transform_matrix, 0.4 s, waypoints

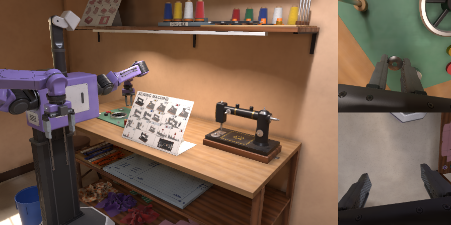R 368 -211 1036, 0 0 -100, 0 100 0, 94. L -184 679 873, 1 1 -100, -64 -76 -1, 27. Base. Camera 1389 -773 1445, -60 74 -29, 78 63 1
right matrix: -1.000 -0.002 0.002 0.368 -0.002 1.000 -0.001 -0.211 -0.002 -0.001 -1.000 1.036; gripper: 0.094
left matrix: 0.765 -0.644 0.006 -0.184 -0.644 -0.765 0.008 0.679 -0.001 -0.010 -1.000 0.873; gripper: 0.027
base: 0.000 0.000 0.000

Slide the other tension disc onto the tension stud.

right matrix: -1.000 -0.002 0.001 0.368 -0.002 1.000 -0.001 -0.211 -0.001 -0.001 -1.000 1.035
left matrix: 0.789 -0.601 0.127 -0.114 -0.609 -0.793 0.031 0.706 0.082 -0.102 -0.991 0.968; gripper: 0.000
